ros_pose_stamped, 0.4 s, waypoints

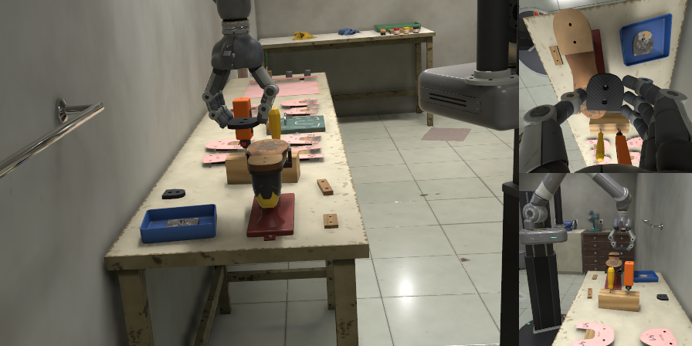R 374 472 238, 1 1 -100, 57 82 1, 65, tips 0 -45 176, 30 36 177, 0 42 178, -30 41 178. Base. Camera -993 926 518, 91 -32 -28, -35 -93 -8
pose: {position: {x: 0.3741, y: 0.4719, z: 0.2380}, orientation: {x: 0.298, y: 0.955, z: 0.005, w: 0.005}}
gripper: {position: 0.0647}
thumb: {thumb_x: 0.0000, thumb_y: -0.0455, thumb_z: 0.1755}
index: {index_x: 0.0303, index_y: 0.0364, index_z: 0.1774}
middle: {middle_x: 0.0000, middle_y: 0.0425, middle_z: 0.1783}
ring: {ring_x: -0.0303, ring_y: 0.0408, ring_z: 0.1782}
base: {forward: 0.0000, left: 0.0000, turn_left: 0.000}

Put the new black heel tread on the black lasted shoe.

pose: {position: {x: 0.3005, y: 0.4510, z: 0.2239}, orientation: {x: 0.208, y: 0.978, z: 0.001, w: 0.002}}
gripper: {position: 0.0501}
thumb: {thumb_x: 0.0000, thumb_y: -0.0397, thumb_z: 0.1746}
index: {index_x: 0.0303, index_y: 0.0364, index_z: 0.1775}
middle: {middle_x: 0.0000, middle_y: 0.0374, middle_z: 0.1778}
ring: {ring_x: -0.0303, ring_y: 0.0362, ring_z: 0.1777}
